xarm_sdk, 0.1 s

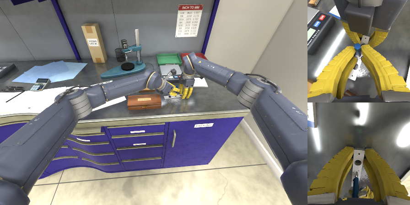R 746 -242 7, 0 0 -100, -99 -12 0, 23. L 736 -178 58, 37 -67 -64, -87 -50 2, 9. Camera 102 -5 588, 71 -4 -70, -6 -100 0
right.set_servo_cartesian([746.1, -242.3, 7.1, -179.9, 0.3, -83.3])
right.set_gripper_position(174)
left.set_servo_cartesian([735.8, -178.2, 57.8, 178.3, -50.0, -58.6])
left.set_gripper_position(68)

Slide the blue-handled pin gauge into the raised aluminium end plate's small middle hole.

right.set_servo_cartesian([746.2, -242.5, 7.3, -180.0, 0.0, -82.9])
right.set_gripper_position(351)
left.set_servo_cartesian([736.0, -177.5, 56.9, 178.3, -49.9, -58.6])
left.set_gripper_position(263)
